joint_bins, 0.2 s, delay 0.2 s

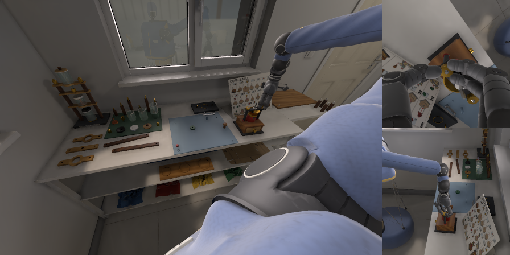R joints 26 122 -47 103 -68 24 -19, 359 -882 176, -1 0 -100, -29 96 1, 12, tips 0 -20 158, 15 11 159, -15 18 162. Torso joints 584. Base. Camera 115 -64 628, 57 -48 -66, -65 -76 0

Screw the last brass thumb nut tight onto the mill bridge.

128 127 129 128 128 128 129 21 128 113 135 128 138 134 128 146 140 128 128 128 128
